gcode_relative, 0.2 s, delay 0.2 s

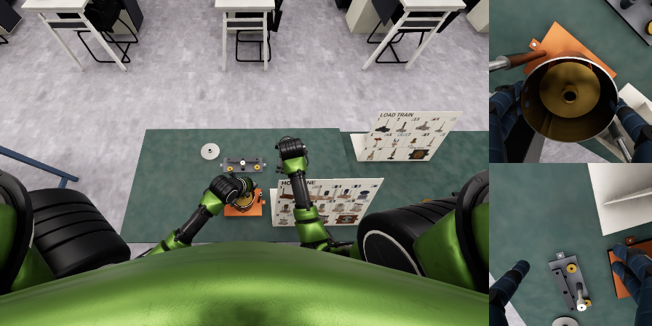R 461 -173 181, 0 0 -100, -98 20 0, 102, tips 0 -60 145, 12 59 147, -12 59 147. L 301 7 155, 0 0 -100, 54 -84 0, 100, tips 0 58 146, 12 -59 147, -12 -59 147. Base. Head 0 66. Camera 92 0 968, 41 0 -91, 0 -100 0

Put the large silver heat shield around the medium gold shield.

T1 G91 G1 X0.0 Y0.0 Z0.0 A0.0 B0.0 C0.0 S102.5
T2 G91 G1 X-0.6 Y0.8 Z-3.7 A0.0 B0.0 C0.0 S85.5
